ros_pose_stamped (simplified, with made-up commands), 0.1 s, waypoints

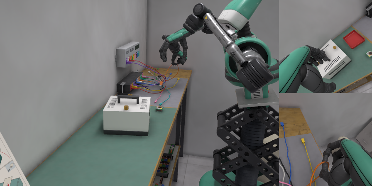R 443 -303 141, 23 -22 -95, -71 -71 -1, 0, tips 19 38 106, 22 51 108, 6 45 63, -10 43 56, -22 42 51. L 373 332 307, 0 0 -100, -100 0 0, 61, tips 15 -9 125, 21 -85 126, 4 -85 125, -12 -86 122, -27 -87 110. Base. Camera 210 1541 538, 24 -92 -30, -97 -26 1
right_pose: {position: {x: 0.4435, y: -0.3029, z: 0.1413}, orientation: {x: 0.911, y: -0.379, z: 0.151, w: 0.060}}
right_gripper: {position: 0.0000}
right_thumb: {thumb_x: 0.0186, thumb_y: 0.0378, thumb_z: 0.1062}
right_index: {index_x: 0.0223, index_y: 0.0512, index_z: 0.1080}
right_middle: {middle_x: 0.0061, middle_y: 0.0448, middle_z: 0.0626}
right_ring: {ring_x: -0.0101, ring_y: 0.0432, ring_z: 0.0558}
right_little: {little_x: -0.0219, little_y: 0.0417, little_z: 0.0509}
left_pose: {position: {x: 0.3732, y: 0.3317, z: 0.3075}, orientation: {x: 0.707, y: -0.707, z: 0.000, w: 0.000}}
left_gripper: {position: 0.0606}
left_thumb: {thumb_x: 0.0153, thumb_y: -0.0092, thumb_z: 0.1245}
left_index: {index_x: 0.0209, index_y: -0.0850, index_z: 0.1256}
left_middle: {middle_x: 0.0041, middle_y: -0.0847, middle_z: 0.1253}
left_ring: {ring_x: -0.0124, ring_y: -0.0856, ring_z: 0.1216}
left_little: {little_x: -0.0271, little_y: -0.0871, little_z: 0.1095}
base: {forward: 0.0000, left: 0.0000, turn_left: 0.000}

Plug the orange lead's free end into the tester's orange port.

right_pose: {position: {x: 0.4471, y: -0.3137, z: 0.1390}, orientation: {x: 0.894, y: -0.419, z: 0.147, w: 0.065}}
right_gripper: {position: 0.0004}
right_thumb: {thumb_x: 0.0188, thumb_y: 0.0452, thumb_z: 0.1028}
right_index: {index_x: 0.0208, index_y: 0.0441, index_z: 0.1039}
right_middle: {middle_x: 0.0061, middle_y: 0.0446, middle_z: 0.0632}
right_ring: {ring_x: -0.0102, ring_y: 0.0435, ring_z: 0.0556}
right_little: {little_x: -0.0212, little_y: 0.0408, little_z: 0.0515}
left_pose: {position: {x: 0.3732, y: 0.3316, z: 0.3075}, orientation: {x: 0.707, y: -0.707, z: 0.000, w: 0.000}}
left_gripper: {position: 0.0607}
left_thumb: {thumb_x: 0.0154, thumb_y: -0.0089, thumb_z: 0.1245}
left_index: {index_x: 0.0209, index_y: -0.0844, index_z: 0.1256}
left_middle: {middle_x: 0.0041, middle_y: -0.0844, middle_z: 0.1253}
left_ring: {ring_x: -0.0124, ring_y: -0.0858, ring_z: 0.1216}
left_little: {little_x: -0.0270, little_y: -0.0872, little_z: 0.1095}
base: {forward: -0.0001, left: 0.0004, turn_left: 0.000}
